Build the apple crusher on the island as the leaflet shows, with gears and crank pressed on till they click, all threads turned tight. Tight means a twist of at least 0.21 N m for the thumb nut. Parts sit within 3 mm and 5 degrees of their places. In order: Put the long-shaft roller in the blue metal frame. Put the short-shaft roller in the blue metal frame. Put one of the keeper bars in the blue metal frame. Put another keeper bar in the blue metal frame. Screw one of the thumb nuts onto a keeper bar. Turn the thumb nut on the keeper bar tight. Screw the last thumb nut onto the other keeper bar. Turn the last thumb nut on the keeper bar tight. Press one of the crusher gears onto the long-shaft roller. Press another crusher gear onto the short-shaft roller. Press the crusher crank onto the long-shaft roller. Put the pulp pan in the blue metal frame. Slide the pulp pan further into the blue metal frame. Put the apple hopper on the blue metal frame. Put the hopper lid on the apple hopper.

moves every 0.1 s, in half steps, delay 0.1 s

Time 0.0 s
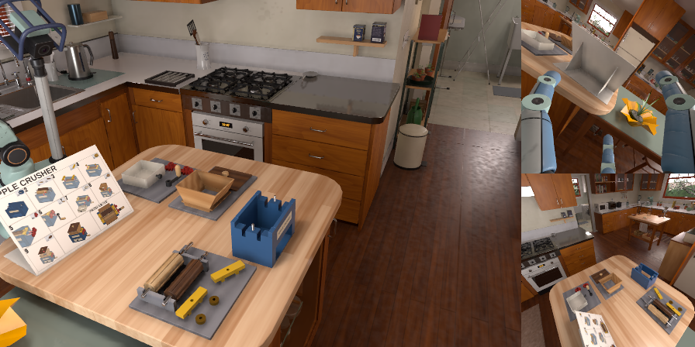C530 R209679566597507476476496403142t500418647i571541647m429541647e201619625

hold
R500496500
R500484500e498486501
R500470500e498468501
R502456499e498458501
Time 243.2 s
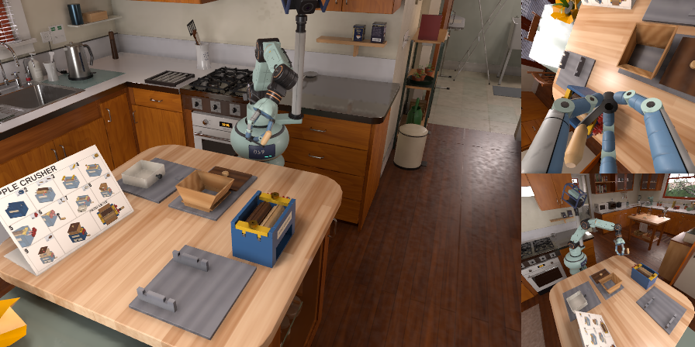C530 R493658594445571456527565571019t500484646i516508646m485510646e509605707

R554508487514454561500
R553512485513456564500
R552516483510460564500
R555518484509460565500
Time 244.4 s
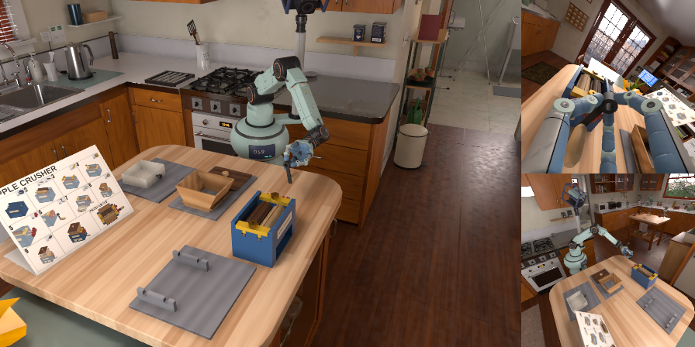C530 R527686580452502412413485547019t500484646i516509646m484510646e529627694

R513610484505486518500
R505588489502492510500
R501564492502496506500
R501534494
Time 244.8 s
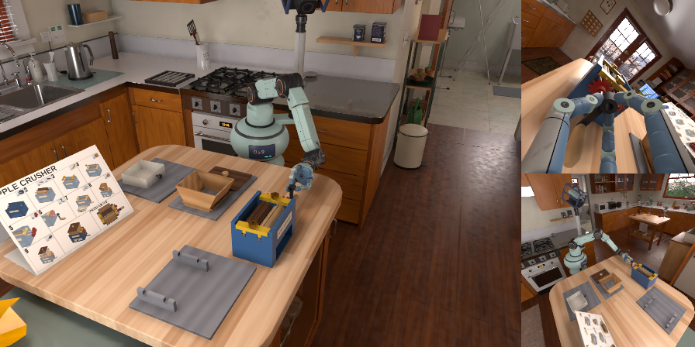C530 R529706577458500409412475540019t500484646i516509646m484510646e531641688

hold
R500502500500498500500
hold
hold
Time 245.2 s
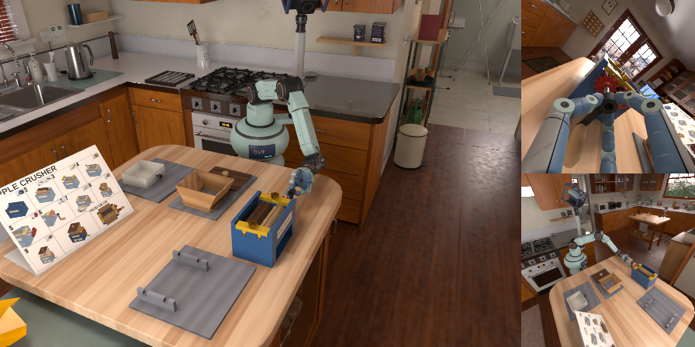C530 R529708577459500409412475539019t500484646i516509646m484510646e531642687

hold
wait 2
R493504490
R489508481498500501500
R489510478
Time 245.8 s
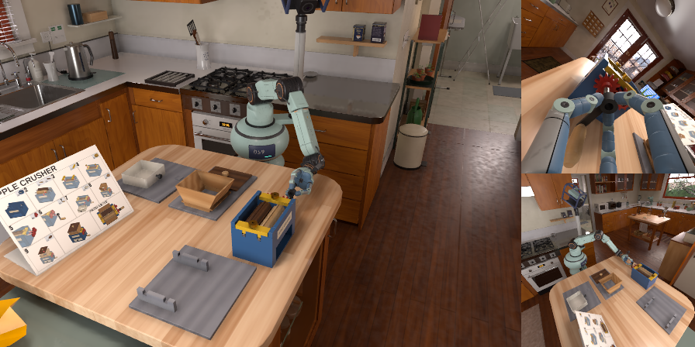C530 R528708576459500409412475540019t500484646i516509646m484510646e530644686

R490508482
R493502490
hold
hold
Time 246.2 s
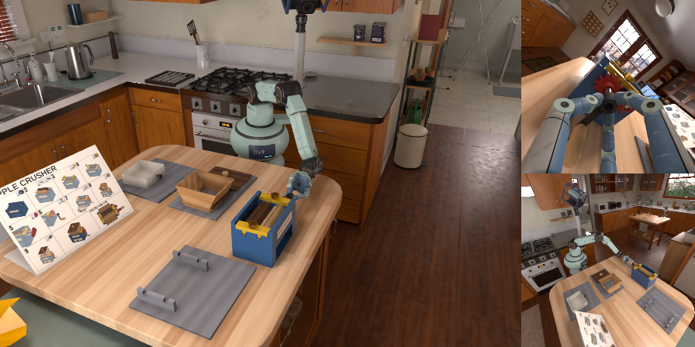C530 R527710573459499409412474540019t500484646i516509646m484510646e529646685

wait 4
R502500499497502500500
R500500497
R499500496499500498500
R497500495
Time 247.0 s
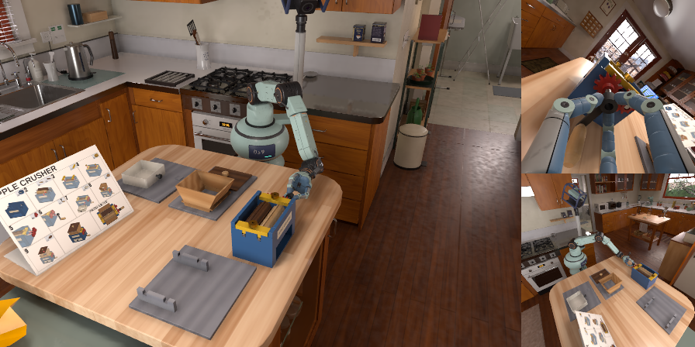C530 R527710572458498409412475541019t500484646i516509646m484510646e529647685

R497500495
R498500494
R497500492
R497500492
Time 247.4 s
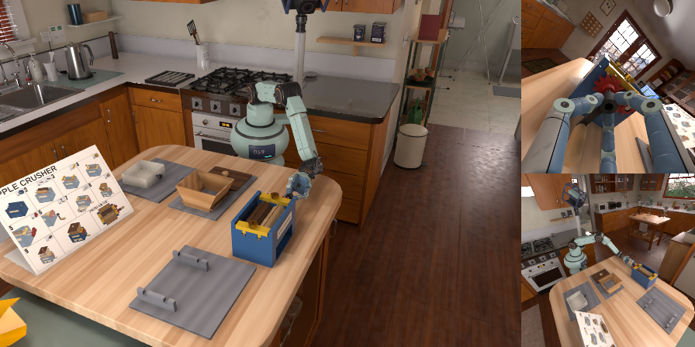C530 R526710571459498409412476540019t500484646i516509646m484510646e529648685

R496500491
R496500491
R496500491
R496500491
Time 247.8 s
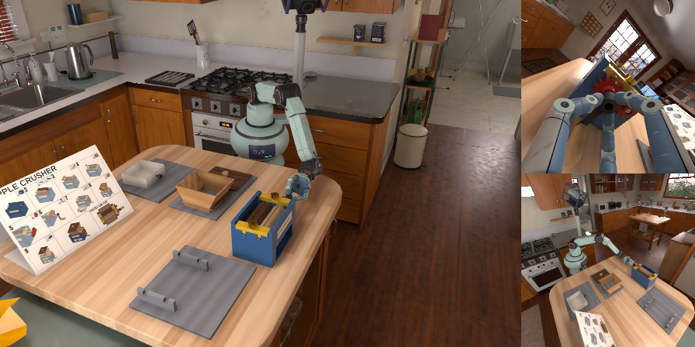C530 R526709570459498409412476541019t500484646i516509646m484510646e528649684

R496500491
hold
R498500497
R498500497
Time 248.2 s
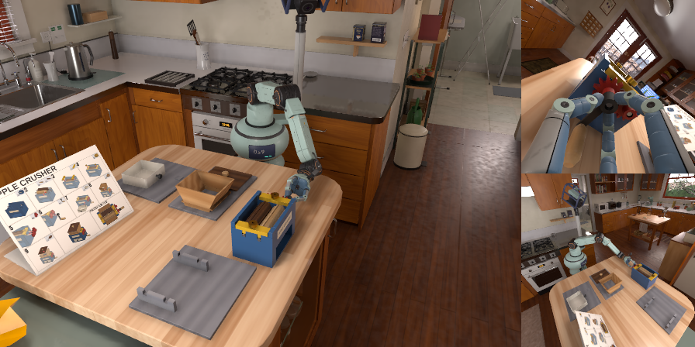C530 R525709568459498409412476540019t500484646i516509646m484510646e528650684

R498500497
R497500495
hold
R498500494
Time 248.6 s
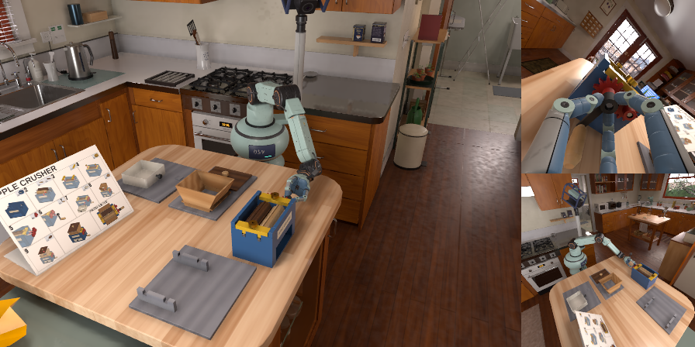C530 R525709567459498409412476540019t500484646i516509646m484510646e527650683

hold
Rt501513493i480488488m517489490
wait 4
R499502498
R500502500
hold
R501502502
